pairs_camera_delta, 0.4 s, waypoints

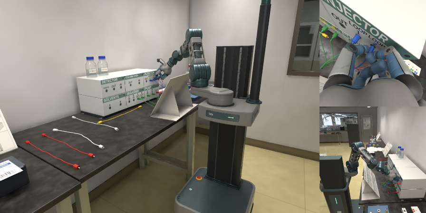R -22 -233 1699, -63 65 43, 58 2 81, 0, tips 0 -26 160, 4 0 151, 0 -13 139, 23 0 98. Base. Camera 1250, -2 -96 -29

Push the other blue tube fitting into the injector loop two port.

position x=-5 y=-2 z=+5 rotation rx=+0.7 ry=+0.4 rz=+0.4 thumb thumb_x=+0 thumb_y=+29 thumb_z=-15 index index_x=-14 index_y=+0 index_z=-11 middle middle_x=+0 middle_y=+7 middle_z=+6 ring ring_x=+0 ring_y=+0 ring_z=+0 | base forward=+0 left=+0 turn_left=+0.0
